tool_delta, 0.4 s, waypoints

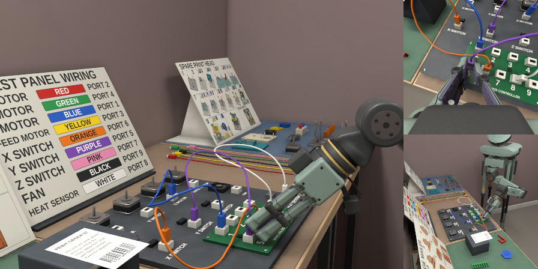R 99 300 682, -69 71 11, 16 0 99, 13. Base. Camera 1199, 0 22 98, 100 0 0

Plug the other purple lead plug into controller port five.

R499500501501500499515 B500500500
